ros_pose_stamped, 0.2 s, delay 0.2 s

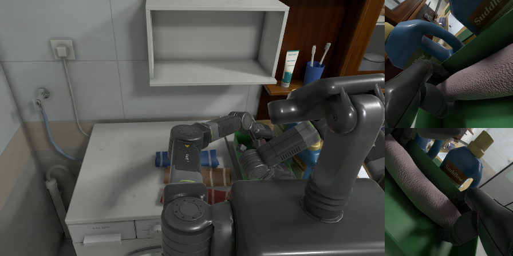R 403 -119 31, 8 -20 -98, 35 -91 22, 43, tips 15 18 125, 21 76 125, 4 76 125, -12 76 122, -27 79 109. L 620 -120 35, 24 -13 -96, -26 95 -19, 43, tips 15 -18 124, 21 -76 126, 4 -76 125, -13 -76 121, -27 -79 110. Base. Camera -301 249 786, 81 -7 -58, -6 -100 3
right_pose: {position: {x: 0.4025, y: -0.1192, z: 0.0305}, orientation: {x: 0.977, y: 0.183, z: 0.022, w: 0.107}}
right_gripper: {position: 0.0431}
right_thumb: {thumb_x: 0.0152, thumb_y: 0.0177, thumb_z: 0.1246}
right_index: {index_x: 0.0210, index_y: 0.0758, index_z: 0.1252}
right_middle: {middle_x: 0.0038, middle_y: 0.0759, middle_z: 0.1253}
right_ring: {ring_x: -0.0123, ring_y: 0.0765, ring_z: 0.1216}
right_little: {little_x: -0.0274, little_y: 0.0787, little_z: 0.1088}
left_pose: {position: {x: 0.6202, y: -0.1202, z: 0.0347}, orientation: {x: -0.140, y: 0.981, z: -0.083, w: 0.109}}
left_gripper: {position: 0.0433}
left_thumb: {thumb_x: 0.0150, thumb_y: -0.0178, thumb_z: 0.1243}
left_index: {index_x: 0.0212, index_y: -0.0758, index_z: 0.1256}
left_middle: {middle_x: 0.0040, middle_y: -0.0764, middle_z: 0.1253}
left_ring: {ring_x: -0.0125, ring_y: -0.0763, ring_z: 0.1214}
left_little: {little_x: -0.0270, little_y: -0.0789, little_z: 0.1095}
base: {forward: 0.0000, left: 0.0000, turn_left: 0.000}

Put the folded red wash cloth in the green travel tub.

right_pose: {position: {x: 0.4021, y: -0.1177, z: 0.0304}, orientation: {x: 0.977, y: 0.183, z: 0.022, w: 0.107}}
right_gripper: {position: 0.0429}
right_thumb: {thumb_x: 0.0151, thumb_y: 0.0178, thumb_z: 0.1246}
right_index: {index_x: 0.0210, index_y: 0.0756, index_z: 0.1253}
right_middle: {middle_x: 0.0038, middle_y: 0.0762, middle_z: 0.1260}
left_pose: {position: {x: 0.6203, y: -0.1182, z: 0.0351}, orientation: {x: -0.140, y: 0.981, z: -0.084, w: 0.109}}
left_gripper: {position: 0.0431}
left_thumb: {thumb_x: 0.0148, thumb_y: -0.0171, thumb_z: 0.1245}
left_index: {index_x: 0.0213, index_y: -0.0762, index_z: 0.1248}
left_middle: {middle_x: 0.0037, middle_y: -0.0765, middle_z: 0.1251}
left_ring: {ring_x: -0.0128, ring_y: -0.0766, ring_z: 0.1212}
base: {forward: 0.0001, left: 0.0000, turn_left: 0.000}
